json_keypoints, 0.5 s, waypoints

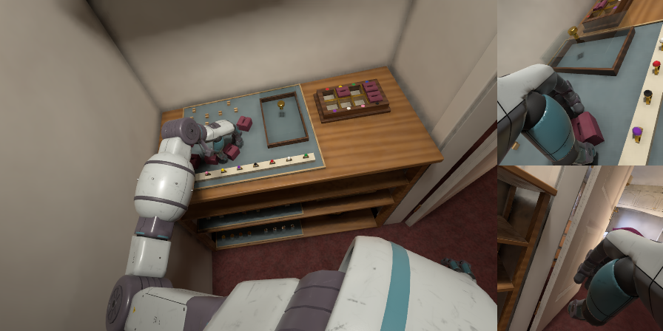R 428 -70 623, 56 13 -82, 83 -17 53, 30, tips 21 33 154, 30 83 155, 6 83 154. L 439 716 851, 4 -1 -100, -99 10 -4, 54, tips 21 -21 153, 29 -95 154, 6 -95 154. Base. Camera 61 249 1604, 38 40 -83, 51 -84 -18
{"right": {"points": [361.6, -84.7, 722.1, 407.6, -65.3, 610.2, 448.8, -73.8, 636.7], "thumb": [21.0, 33.0, 153.7], "index": [29.7, 83.5, 155.0], "middle": [5.9, 82.9, 154.3]}, "left": {"points": [434.7, 717.0, 970.8, 402.4, 719.5, 849.5, 476.2, 712.4, 852.3], "thumb": [21.3, -20.6, 153.3], "index": [29.4, -95.3, 154.2], "middle": [6.0, -95.2, 154.2]}, "base": [0.0, 0.0, 0.000]}

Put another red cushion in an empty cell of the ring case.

{"right": {"points": [361.5, -84.8, 722.1, 407.6, -65.4, 610.2, 448.8, -73.9, 636.7], "thumb": [20.9, 33.1, 153.8], "index": [29.7, 83.1, 154.6], "middle": [5.9, 83.0, 154.3]}, "left": {"points": [433.6, 716.7, 967.6, 409.3, 718.7, 846.4, 468.1, 713.1, 849.0], "thumb": [21.4, -26.8, 153.3], "index": [30.3, -87.3, 154.2], "middle": [6.0, -85.3, 154.2]}, "base": [0.1, 0.1, 0.000]}
